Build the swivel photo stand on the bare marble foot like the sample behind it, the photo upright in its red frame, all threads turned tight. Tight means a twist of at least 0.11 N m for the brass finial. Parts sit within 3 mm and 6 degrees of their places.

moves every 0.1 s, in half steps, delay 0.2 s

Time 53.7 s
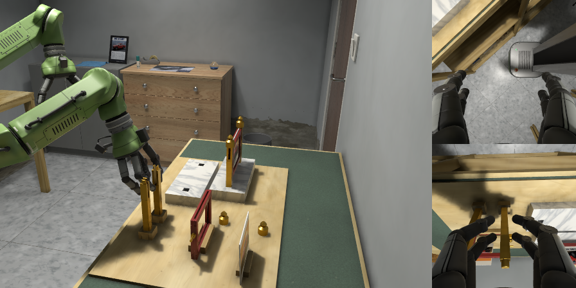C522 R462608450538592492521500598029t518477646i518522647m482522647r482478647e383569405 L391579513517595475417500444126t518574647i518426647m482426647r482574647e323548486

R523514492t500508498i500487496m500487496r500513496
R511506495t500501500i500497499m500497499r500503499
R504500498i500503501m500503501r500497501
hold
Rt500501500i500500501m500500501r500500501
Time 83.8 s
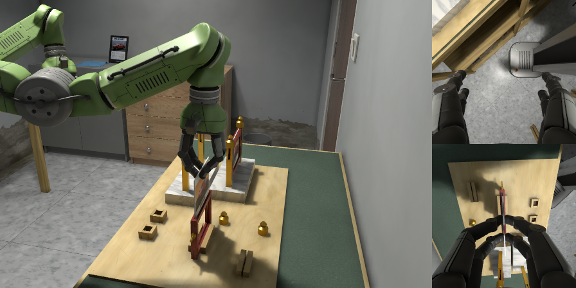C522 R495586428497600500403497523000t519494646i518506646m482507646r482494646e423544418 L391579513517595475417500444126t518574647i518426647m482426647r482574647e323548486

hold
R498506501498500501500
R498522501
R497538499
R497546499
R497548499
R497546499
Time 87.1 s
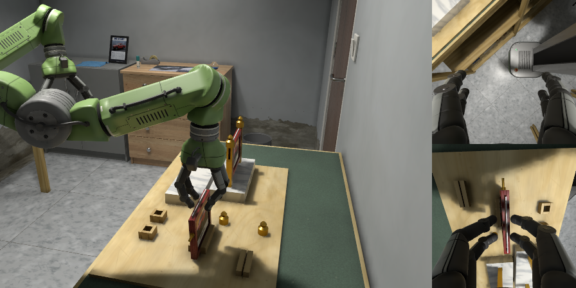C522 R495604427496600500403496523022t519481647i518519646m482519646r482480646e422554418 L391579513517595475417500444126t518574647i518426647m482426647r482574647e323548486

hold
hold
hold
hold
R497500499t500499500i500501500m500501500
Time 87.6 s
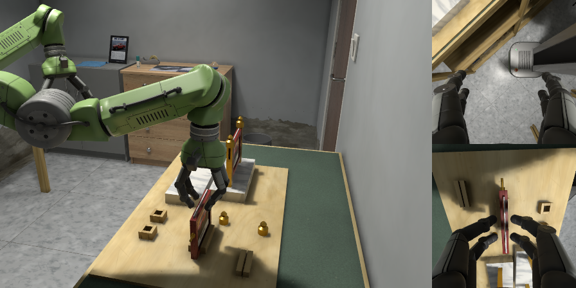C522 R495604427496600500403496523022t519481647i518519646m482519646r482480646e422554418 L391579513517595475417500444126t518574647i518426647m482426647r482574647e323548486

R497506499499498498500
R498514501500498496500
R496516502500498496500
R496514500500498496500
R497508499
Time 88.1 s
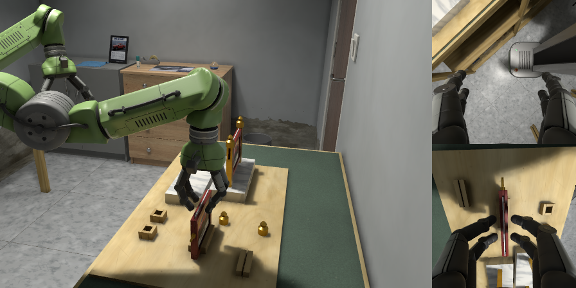C522 R495606427497600499403498522024t519480647i518520646m482519646r482480646e421555418 L391579513517595475417500444126t518574647i518426647m482426647r482574647e323548486

R497502499501500497500
hold
Rt500503500i500498500m500498500r500502500
Rt500505500i500495500m500495500r500505500
Rt500505500
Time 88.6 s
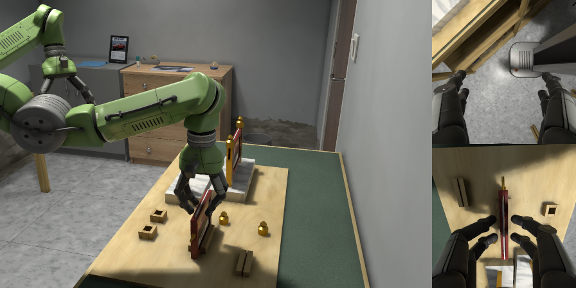C522 R495608427500600500402500522024t519480647i518520646m482519646r482480646e419557418 L391579513517595475417500444126t518574647i518426647m482426647r482574647e323548486

Rt500505500i500495500m500495500r500505500
Rt500505500i500495500m500495500r500505500
Rt500504500i500495500m500495500r500505500
Rt500505498i500494498m500494498r500506498
Rt500514493i500480490m500480490r500520490
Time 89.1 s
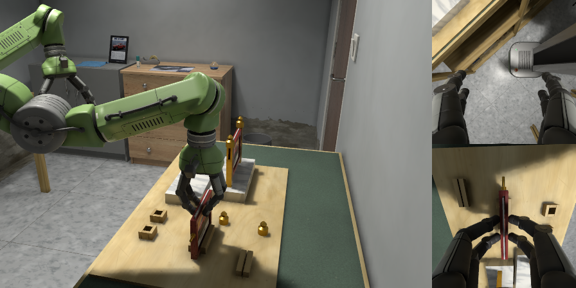C522 R495608427500600500402500522012t519487647i518515647m482514647r482486647e419557418 L391579513517595475417500444126t518574647i518426647m482426647r482574647e323548486

Rt500522488i500469482m500470482r500530482
Rt500519490i500473485m500473485r500527485
R498498501t500518491i500474486m500474486r500526486
Ri500473486
Rt500519490i500472485m500473485r500527485
R497494499
R497474499
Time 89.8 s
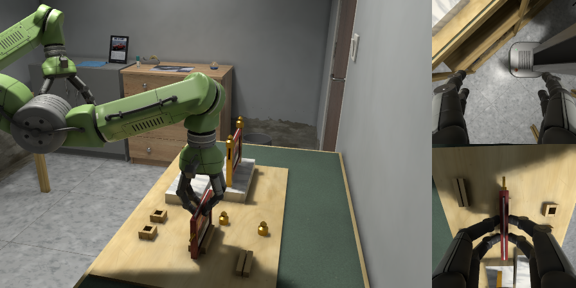C522 R495608428500600500402500522008t519489646i518513646m482512646r482488646e419557418 L391579513517596475417500444126t518574647i518426647m482426647r482574647e323548486

R498452501
R503434503
R508420508
R517404523
R524394540
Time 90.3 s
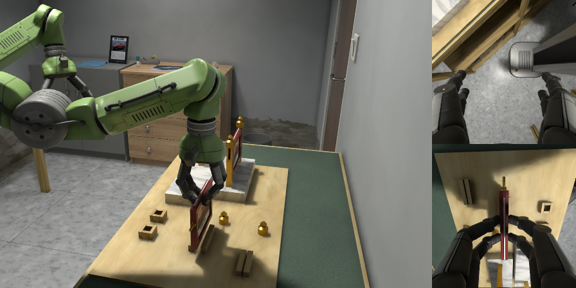C522 R495600428500600500402500522008t519489646i518513646m482512646r482488646e420554418 L391579513517596475417500444126t518574647i518426647m482426647r482574647e323548486

R524392564
R516400580
R505412596503500501500
R498424606
R491438613502500499500
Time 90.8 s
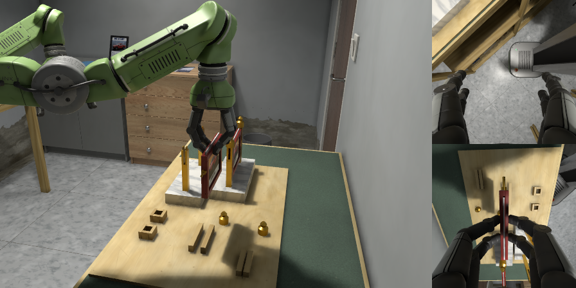C522 R501574440500600500402500522008t519489646i518513646m482512646r482488646e430537423 L391579513517596475417500444126t518574647i518426647m482426647r482574647e323548486

R484452618
R477472617502500499500
R474490610
R471510598
R468526582
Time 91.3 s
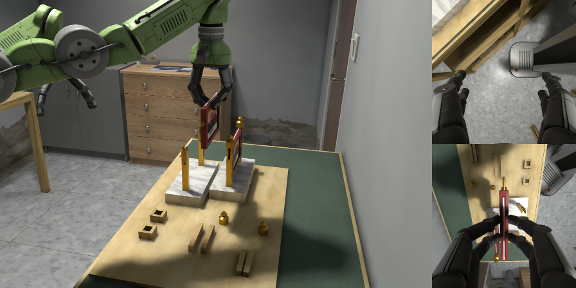C522 R498560470500600500402500522008t519489646i518513646m482512646r482488646e435525437 L391579513517596475417500444126t518574647i518426647m482426647r482574647e323548486

R465544564504500498500
R464558547
R466566528
R473564514504500500500
R483554505506500499500
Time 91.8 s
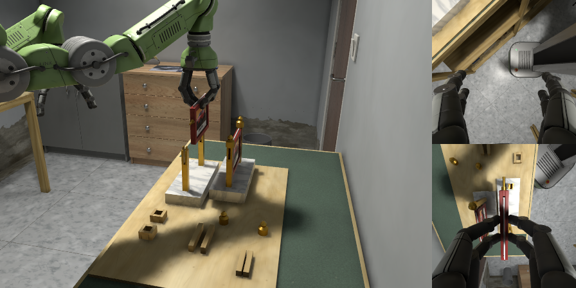C522 R490568491501600501402500522008t519489646i518513646m482512646r482488646e433534446 L391579513517595475417500444126t518574647i518426647m482426647r482574647e323548486

R493540499508500499500
R497520497
hold
hold
R499498498
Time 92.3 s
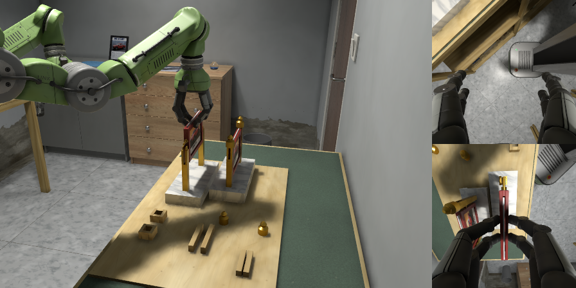C522 R486581493501600506402500522008t519489646i518513646m482512646r482488646e430546444 L391579513517595475417500444126t518574647i518426647m482426647r482574647e323548486

hold
hold
R497498499
hold
hold
R497500499500498500500
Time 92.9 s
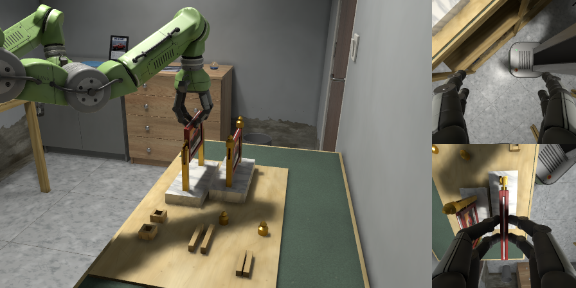C522 R486581493501600506402500522008t519489646i518513646m482512646r482488646e430546444 L391579513517595475417500444126t518574647i518426647m482426647r482574647e323548486

R497502499500496500500
R499504498
R499506498e497500499
R499508498e497500499
R497508499e497504499
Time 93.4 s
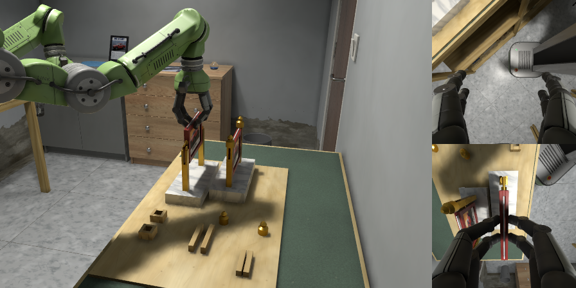C522 R486582493501600506402500520008t519489646i518513646m482512646r482488646e430546444 L391579513517595475417500444126t518574647i518426647m482426647r482574647e323548486

R497508497e497506499
R497506499e498504501
R499506498e499502498
R498504496
R498502496
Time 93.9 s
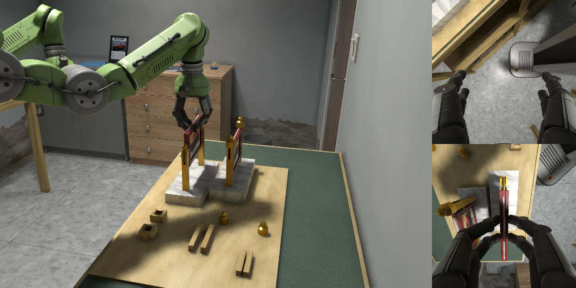C522 R486584493501600506402500520008t519489646i518513646m482512646r482488646e429547444 L391579513517595475417500444126t518574647i518426647m482426647r482574647e323548486

R497504497
R497506497
R497506497
R499506498
R500508500497500499500
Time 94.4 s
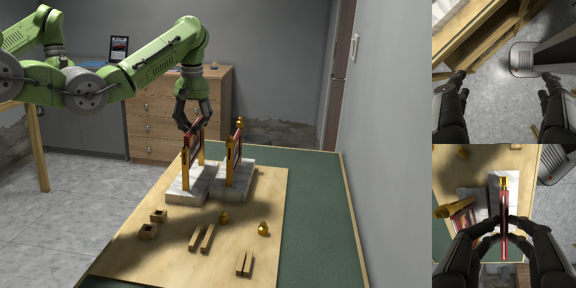C522 R486586493501600506402500520008t519489646i518513646m482512646r482488646e428548443 L391579513517595475417500444126t518574647i518426647m482426647r482574647e323548486

R499510503496500500500
R497510503494500501500
R499508503495500502500
R500508500495500502500
R500510500496500500500
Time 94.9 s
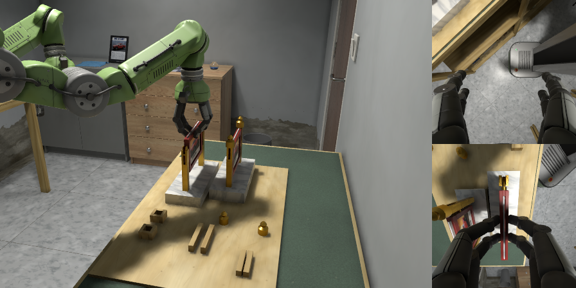C522 R486589493501600503402500520008t519489646i518513646m482512646r482488646e429548444 L391579513517595475417500444126t518574647i518426647m482426647r482574647e323548486

R498510501497500499500
R497510499
R497510499
R497510499
R497508499
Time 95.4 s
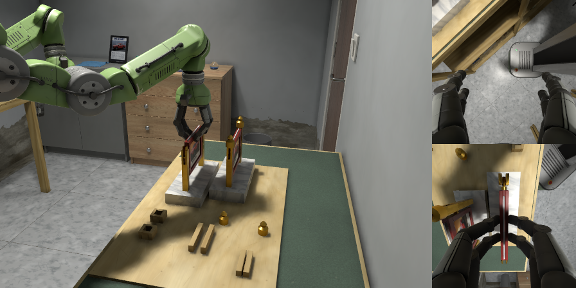C522 R486592494500600499402500520008t519489646i518513646m482512646r482488646e429548446 L391579513517595475417500444126t518574647i518426647m482426647r482574647e323548486

R499510498
R499510498
R499510498
R497508499
R497504499
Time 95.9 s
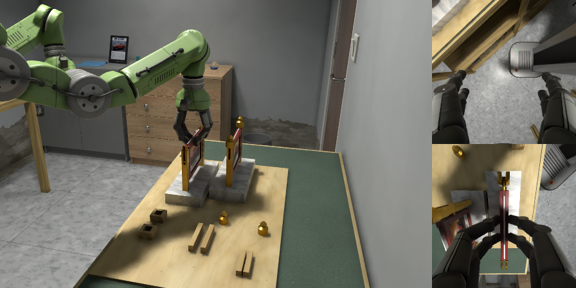C522 R486595493500600499402500520008t519489646i518513646m482512646r482488646e429550445 L391579513517595475417500444126t518574647i518426647m482426647r482574647e323548486

R497502499
Ri500471484
hold
Rt500515493i500476488m500478489r500522489
Rt500506498i500490497m500491497r500509497
Rt500499500i500501500m500501500r500499500
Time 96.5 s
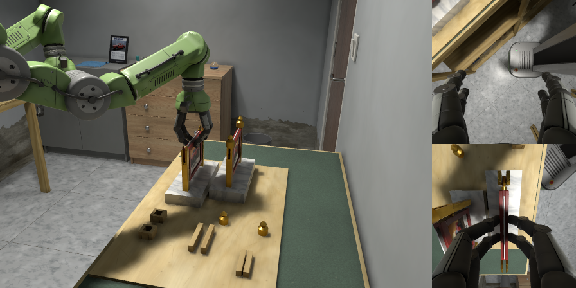C522 R486596494500600499402500520008t519489646i518513646m482512646r482488646e429550445 L391579513517595475417500444126t518574647i518426647m482426647r482574647e323548486

Rt500499500i500501500
Rt500499500i500502500m500501500r500499500
Rt500498500i500502500m500502500r500498500
Rt500495500i500505500m500505500r500495500
Rt500492500i500507500m500508500r500492500
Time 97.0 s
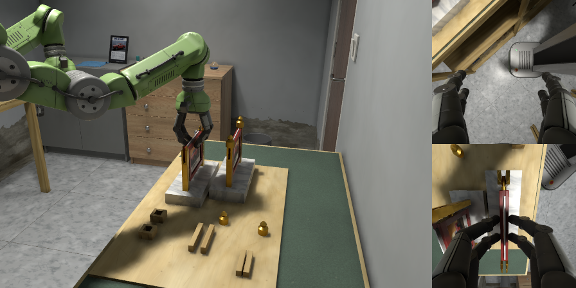C522 R486596494500600499402500520013t519486647i518515647m482514646r482486646e429550445 L391579513517595475417500444126t518574647i518426647m482426647r482574647e323548486

Ri500505500m500506500r500494500
hold
hold
hold
hold
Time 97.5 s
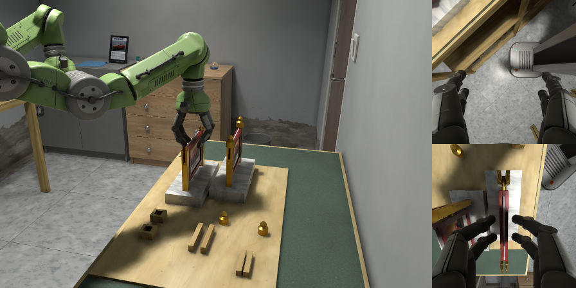C522 R486596494500600499402500520027t519478647i518521647m482522646r482479646e429550445 L391579513517595475417500444126t518574647i518426647m482426647r482574647e323548486

hold
R499500498
hold
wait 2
R499478498
R500456496t500497500i500503500m500503500r500497500
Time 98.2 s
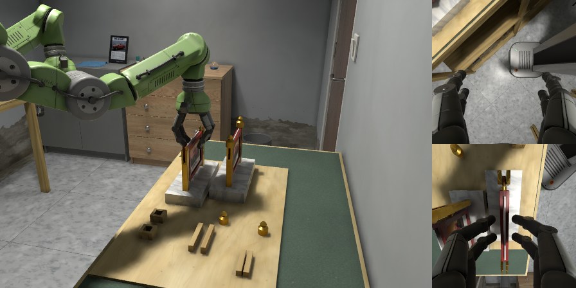C522 R486597493500600499402500520027t519478647i518522647m482522646r482478646e429550445 L391579513517595475417500444126t518574647i518426647m482426647r482574647e323548486

R503448488503498497500t500496500i500504500m500504500r500496500
R508454473507496490500i500504500
R520464445513490479500
R530478419517482469500r500499500
R539496400514476463500
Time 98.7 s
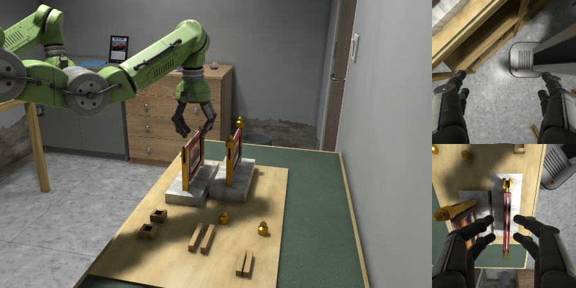C522 R488587491503600502402503519034t519475647i518525647m482525646r482475646e428548443 L391579513517595475417500444126t518574647i518426647m482426647r482574647e323548486

R542512392508472464500
R544530396498472475500
R545546404487472490500
R543566418478472510500
R536584434476472526500
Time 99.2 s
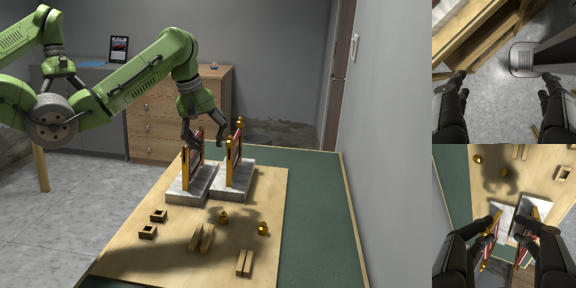C522 R499588467528595515404529499036t519474647i518526647m482526646r482474646e418559426 L391579513517595475417500444126t518574647i518426647m482426647r482574647e323548486

R526592456478474534500
R515594474483480536500
R505574487489488525500
R498550495
R496522500
